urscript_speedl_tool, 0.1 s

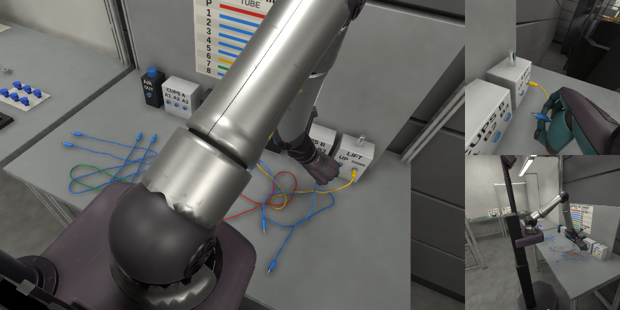R 312 633 490, 18 92 34, 88 0 -47, 1, tips 18 34 106, 19 56 108, 7 45 63, -10 43 56, -22 42 51. Base. Camera 1584, 5 76 65, 100 -7 0

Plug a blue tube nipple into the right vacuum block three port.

speedl(in_tool([0.044, -0.017, 0.049, 0.04, 0.02, -0.02]), a=5)
rq_move(255)
set_thumb([0.000, 0.000, 0.000])
set_index([-0.004, -0.005, -0.012])
set_middle([0.000, 0.000, 0.000])
set_ring([0.000, 0.000, 0.000])
set_little([0.000, 0.000, 0.000])
set_base([0.000, 0.000, 0.00])
